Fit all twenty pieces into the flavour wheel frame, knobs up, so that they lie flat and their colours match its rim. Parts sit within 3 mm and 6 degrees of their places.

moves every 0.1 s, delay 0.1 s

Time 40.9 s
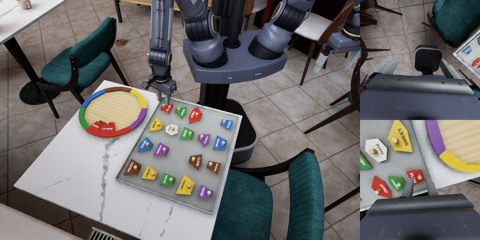C551 R482690428500600500419500559032e489557453 L631634414500600500402500478110e643550487

R500513499
R500511501
R500507501
R500504501500501500475
hold
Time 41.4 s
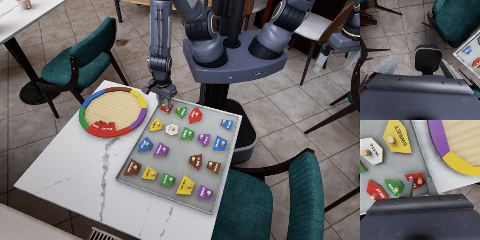C551 R482695428500600500419500559032e487560447 L631634414500600500402500478110e643550487

R500501501500500500500
hold
hold
hold
hold
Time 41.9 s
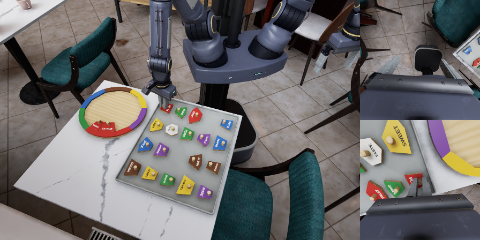C551 R482695428500600500419500559011e486561446 L631634414500600500402500478110e643550487

R500492501
R499484500500501500504
R493476497500504500500
R484474492500507500500
R472479486500512500500
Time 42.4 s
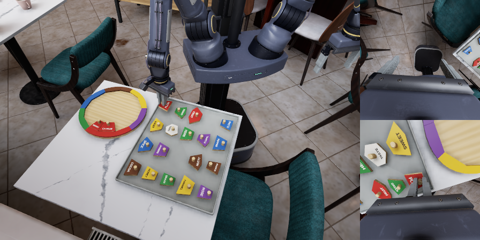C551 R478687426500600500423500563011e488556455 L631634414500600500402500478110e643550487

R463488482500517500500
R459496479500519500500
R456498478500521500500
R456499478500520500500
R456499478499520501500
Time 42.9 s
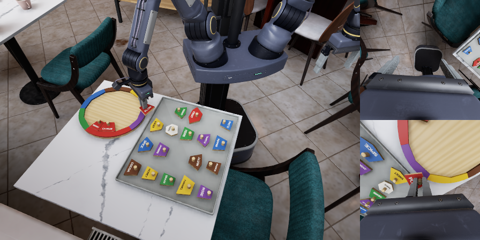C551 R457684415501600500449500586011e484560450 L631634414500600500402500478110e643550487

R460500480499519501500
R463500481500518500500
R468501484500515500500
R475503488500511501500
R485508493499507501500
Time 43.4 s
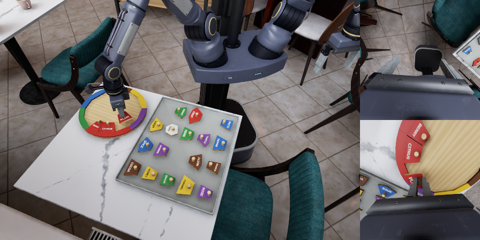C551 R439684406501600500474500597011e479567443 L631634414500600500402500478110e643550487

R492512496499504500500
R496513499
R499509500
R501505501500500501500
hold
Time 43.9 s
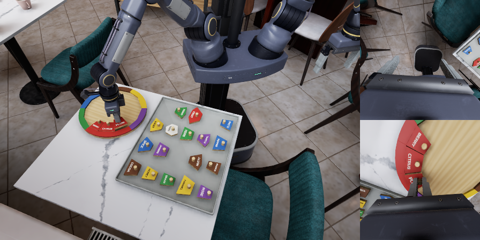C551 R436690404500600500479500598011e476573438 L631634414500600500402500478110e643550487

hold
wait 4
R501501501
R501503501
R500505501
R500504500
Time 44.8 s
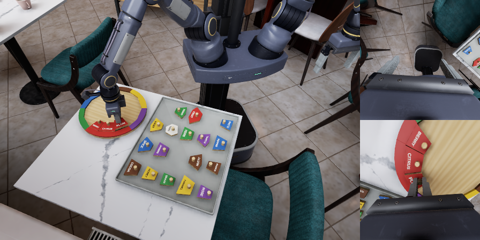C551 R436691404500600500479500598011e475574437 L631634414500600500402500478110e643550487

R500504499
R500503499
R500502500
hold
hold
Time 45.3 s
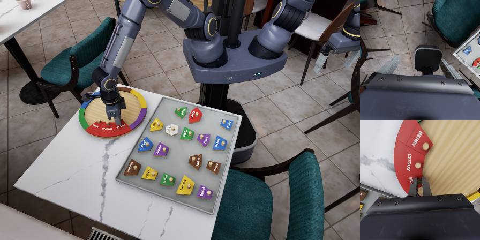C551 R436694404500600500479500598011e475575437 L631634414500600500402500478110e643550487

hold
R501499501500501500513
hold
R501499501500500500500
hold
hold
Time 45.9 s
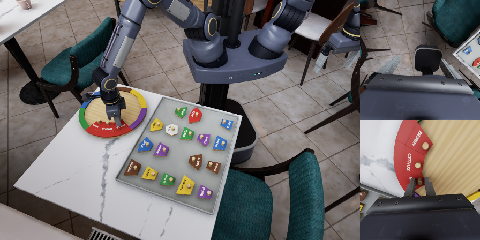C551 R436694404500600500480500598024e475575436 L631634414500600500402500478110e643550487

R500499501
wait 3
R501491501
R502483500
R507481496
R514485490500500500508
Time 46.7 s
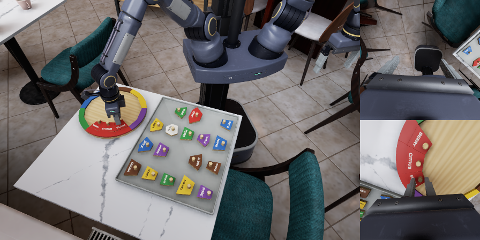C551 R437689403500600500480500598024e477572438 L631634414500600500402500478110e643550487

R524491480
R533496473
R540499468
R541499467
R541499466
